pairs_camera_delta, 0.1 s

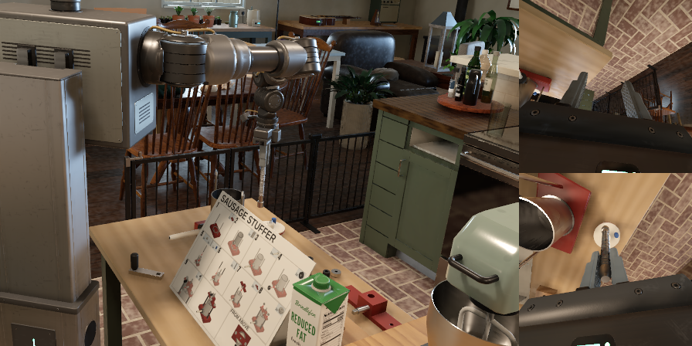R 14 -36 1809, -7 93 36, 35 -32 88, 15. L -599 47 1657, 26 69 68, -77 -27 58, 56. Base. Camera 852, 7 -93 -36

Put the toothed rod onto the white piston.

R: position x=+25 y=+11 z=-9 rotation rx=+0.0 ry=-0.5 rz=-0.2 grip=-15 | L: position x=+0 y=+0 z=-1 | base forward=+0 left=+0 turn_left=+0.0
